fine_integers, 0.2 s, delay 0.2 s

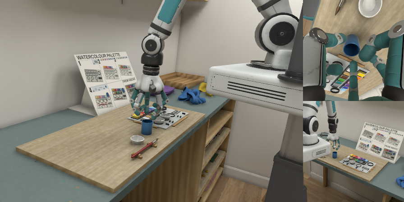R 406 178 103, 1 -1 -100, 99 -14 1, 54, tips 0 -35 146, 26 -8 108, 20 28 147, -21 28 147, -26 -8 109. Base. Camera -187 875 406, 62 -74 -27, -75 -65 9
40577,17845,10328,23640,20546,18,5383,0,-3479,14624,2578,-835,10843,2045,2825,14694,-2057,2843,14688,-2591,-831,10857,0,0,0

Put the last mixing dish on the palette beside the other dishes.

38361,24796,7454,24961,19052,-15,5377,0,-3555,14641,2537,-792,10849,2058,2838,14700,-2096,2900,14627,-2600,-832,10849,-1,5,1
